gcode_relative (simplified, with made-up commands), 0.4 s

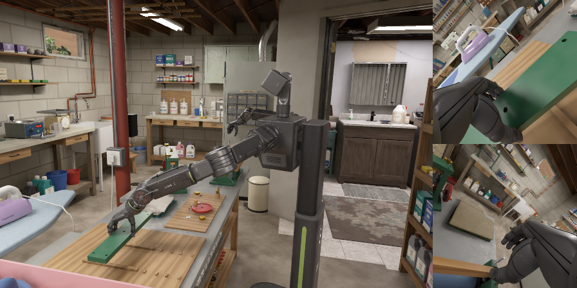R 564 -517 303, 19 -6 -98, 96 -18 19, 44, tips 12 11 105, 18 67 105, 4 67 105, -11 68 102, -23 70 92. L 445 658 102, 0 0 -100, -97 -25 0, 62, tips 11 -3 104, 17 -77 105, 3 -77 105, -10 -78 102, -23 -74 91. Base. Camera -351 1414 667, 46 -86 -20, -88 -48 2

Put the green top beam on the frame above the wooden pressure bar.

T1 G91 G1 X0.0 Y0.0 Z0.0 A0.0 B0.0 C0.0 S43.5
T2 G91 G1 X-0.3 Y0.0 Z8.9 A0.0 B0.0 C0.0 S47.3
